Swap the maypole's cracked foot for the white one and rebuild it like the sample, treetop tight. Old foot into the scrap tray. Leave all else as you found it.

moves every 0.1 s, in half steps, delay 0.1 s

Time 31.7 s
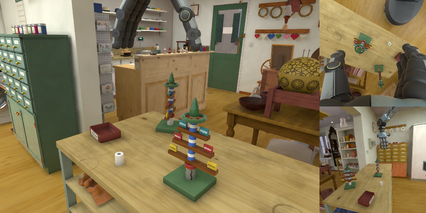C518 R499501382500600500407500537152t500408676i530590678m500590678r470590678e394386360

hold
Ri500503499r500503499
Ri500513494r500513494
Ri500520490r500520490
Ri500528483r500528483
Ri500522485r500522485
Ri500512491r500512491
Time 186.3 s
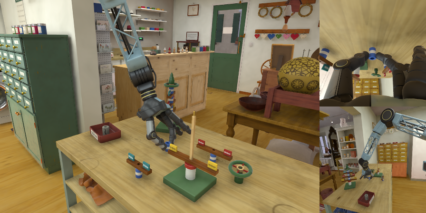C518 R508593434537587468570496571017t500478675i530613666m500518677r470610669e445439402

R517396454i500496502e476426436
R522400439i500497502r500498501e475428432
R526404430i500494503e473432431
R524406429e469438431
R527408426i500496502r500496502e466442432
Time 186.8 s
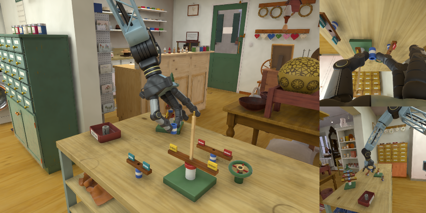C518 R513568421537587468570496571017t500478675i530604672m500518677r470607671e438421387

R527410424i500496502r500495503e466446434
R529408426i500495502r500495503e464448436
R526408428e461452439
R526412430e462456446
R523418435i500498501r500499500e464462452
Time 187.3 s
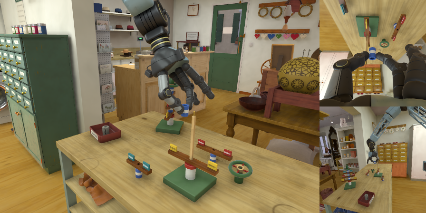C518 R519545402537587468570496571017t500478675i530596675m500518677r470602674e429408371

R521436447
R516458460r500498500
R509486475r500497501
R504508489r500495502
R501512496
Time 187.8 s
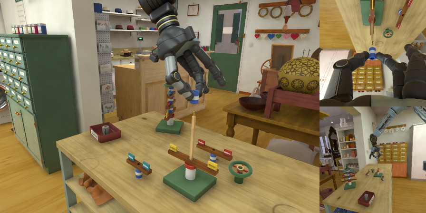C518 R523534392537587468570496571017t500478675i530595676m500518677r470598674e423401362

hold
R500500500
hold
hold
R502510502
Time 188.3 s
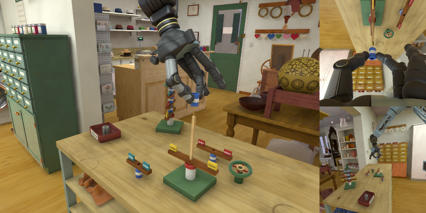C518 R523535391537587468571496571017t500478675i530595676m500518677r470596676e424402362

R502520502
R502530502
R500534500
R498550500
R498568500e535530511
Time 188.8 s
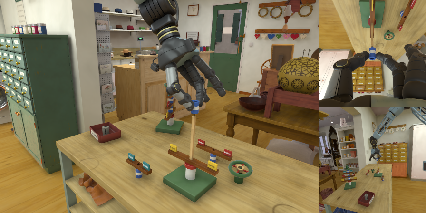C518 R524541391537587468571496571017t500478675i530595676m500518677r470596676e426404364

R500592500
R500604498
R498606500
R498598502e546550527
R500578500e537542519
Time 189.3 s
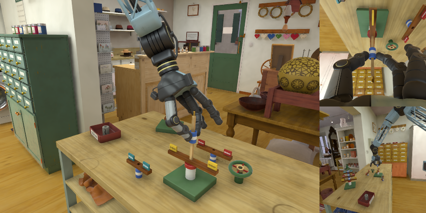C518 R524565391536587468571497571017t500478675i530595676m500518677r470595676e437414370

R500558500e526532515
R500536500e514520511
R498522502
hold
R500502500
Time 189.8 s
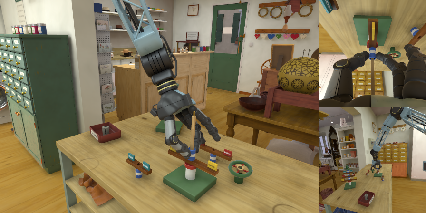C518 R524577392537587468571496571017t500478675i530595676m500518677r470595676e444422374

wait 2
Rt500505498m500492497
Rt500502499m500497499
Rt500499500m500501500
hold
Rt500499500m500501500
Rt500499500
Rt500497500m500503500
Rt500494500i500510495m500506500r500510495
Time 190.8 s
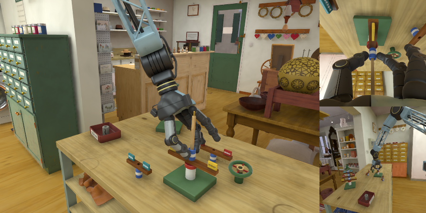C518 R524577392537587468571496571021t500477675i530595676m500521678r470595676e444422374

Rt500495500i500517491m500505500r500517491
Rt500497500i500517490r500517490
R498498502t500500501i500516489r500516489
R490492508t500501500i500513490r500513490
R484484517i500511492r500510492
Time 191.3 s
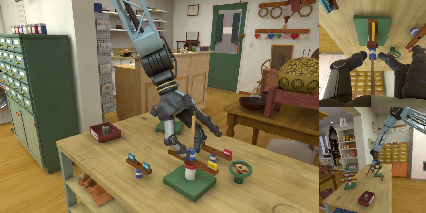C518 R524577392537587468571496571031t500472676i530613666m500526678r470614666e444422374

R481476537r500506495
R484474552i500503497
R508486563
R539504563i500503498r500501499e525534519
R563522561i500505496e543556519
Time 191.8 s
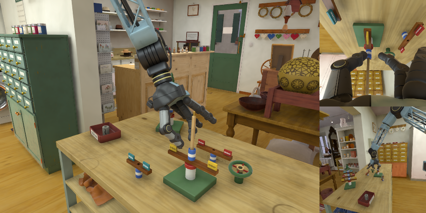C518 R521572401537587468570496571030t500472676i530621660m500526678r470624658e441420378

R578532558i500503497e549568522
R580532558e548574526
R579532556i500500499
R570528550i500503497
R559524542i500503497
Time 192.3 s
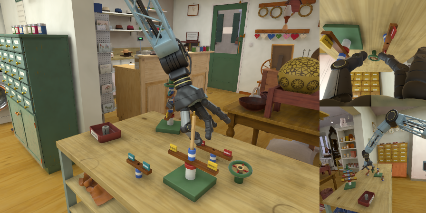C518 R539579416536588467571497570030t500473676i530622660m500526678r470625657e453438383

R539516530i500503497
R525510517i500503497
R511504508i500503497
R504500503i500503497
hold
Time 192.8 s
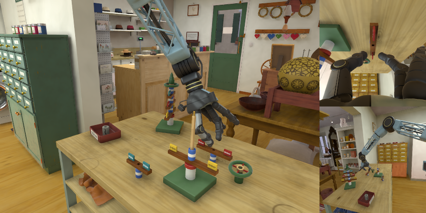C518 R549583423536587468571497571030t500473676i530620661m500526678r470625657e457448388

Ri500503497
Ri500503497
R500506500i500506495
R500518500
R500534500i500508493
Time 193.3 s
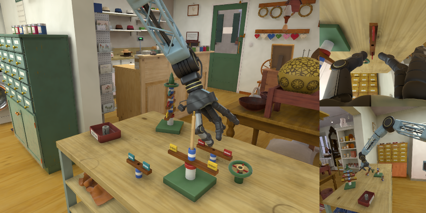C518 R549583423537587468571496571030t500473676i530618663m500526678r470625657e457448388

R500548500i500503497e514532503
R498550500e514532503
R498538498e509524504
R500518502
R498508502
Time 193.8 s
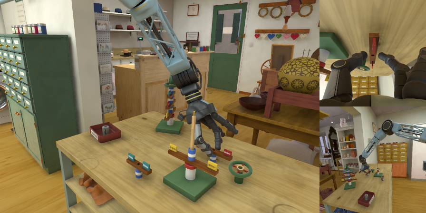C518 R549593423537587468571496571030t500473676i530624657m500526678r470625657e460454389

R500502500
hold
Rt500503500m500497500
Rt500506500m500494500
Rt500509500m500491500
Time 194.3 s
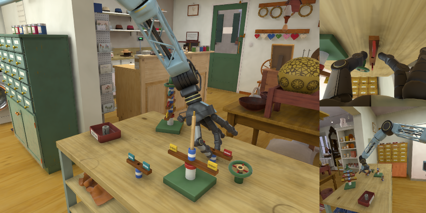C518 R549594423537587468571496571028t500474676i530624657m500525678r470625657e460455390

Rt500504500m500496500
Rt500504500m500496500
Rt500501499m500497499
Rt500504498i500496504m500493497r500496504
Rt500507498i500493506m500489496r500493506
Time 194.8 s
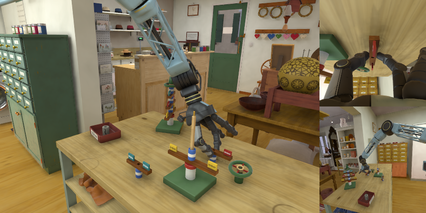C518 R549594423537587468571496571017t500479676i530624657m500519678r470625657e460455389

R500492500t500507498i500493506m500489496r500493506
R500478500i500492506r500492506
R498454498i500492506r500492506
R493428493i500492506r500492506
R489408486i500492505r500492505
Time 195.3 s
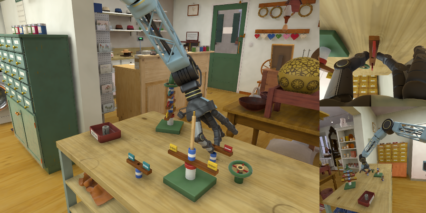C518 R549588423537587468570496571015t500480675i530613666m500518677r470613666e459452389

R483398480i500492505r500492505e471426462
R479398473i500493504r500492505
R474402464500500502500i500493504r500492505
R468406457
R462412452i500495502r500497501
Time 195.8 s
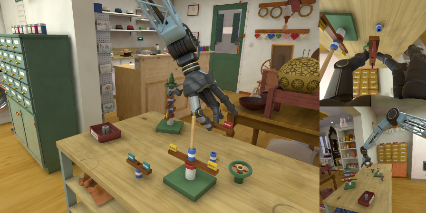C518 R544564416537587468570496571015t500480675i530602673m500518677r470601674e450433381

R460416445e450424452
R457422441i500496501r500499500e447428449
R455426440i500496502r500497501e444432452
R457434447e445440459
R466446457r500496502
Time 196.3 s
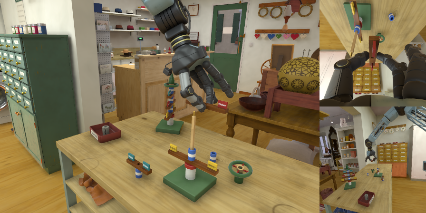C518 R533543402537587469570496571015t500480675i530596676m500518677r470598675e436414369

R474464464
R483486474
R490504488
R497512495
hold
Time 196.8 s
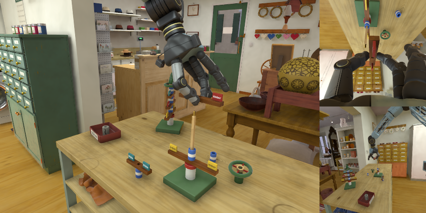C518 R528538396537587468570496571015t500480675i530594677m500518677r470595677e429406364

hold
R498500500
hold
hold
hold
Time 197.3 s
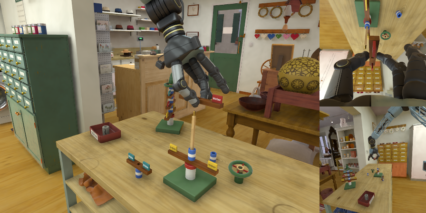C518 R528539396536587468570497571015t500480675i530594677m500518677r470594677e429406364

R492504490
R483508482
R478514477
R481516482
R490520490500498500500
R497522495
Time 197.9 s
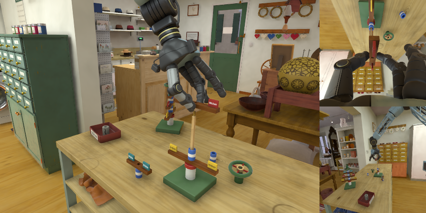C518 R524541392537587468570496571015t500480675i530594677m500518677r470594677e428405364

R498526500
R498526500
R500526500e515512499
R500528500
R500542500
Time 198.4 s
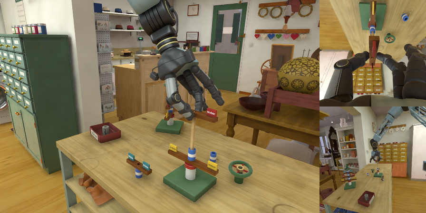C518 R524548391537587468570497572015t500480675i530594677m500518677r470594677e430407365

R500558500
R500578500
R500588500e542544523
R500578502e539542520
R500558500e528532514
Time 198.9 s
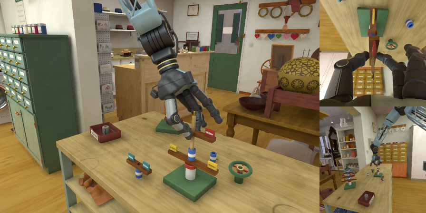C518 R524564391536588468570497572015t500480675i530594677m500518677r470594677e438415369

R500536500
R498522500
R500510500
hold
hold
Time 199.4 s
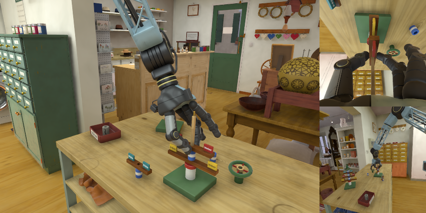C518 R524573391537587468570497572015t500480675i530594677m500518677r470594677e442420371

Rt500504499m500495499
Rt500501500m500499500
Rt500499500m500501500
Rt500499500
Rt500499500m500501500
Rt500499500
Rt500494500i500502499m500505500r500502499
Rt500493500i500516491r500516491
Rt500495500i500522487r500519489
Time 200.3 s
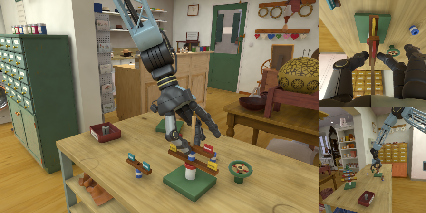C518 R524573391537588468570497572023t500475676i530595676m500522678r470596676e442420371

Rt500498500i500522486m500502500r500519488
R495492503t500499500i500514490m500502500r500515489
R490480508i500509493r500512491
R482458517i500506495
R474436528r500504497
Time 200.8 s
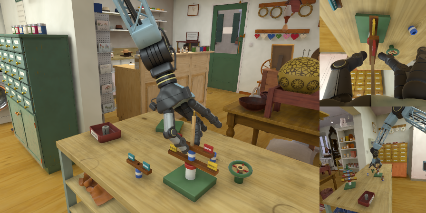C518 R523571392537588468570497572031t500472676i530622660m500526678r470622659e441419371

R476430538r500501499
R491442547e478478500
R521470551e507506507
R550502557r500502498e533538519
R572526561e552560528
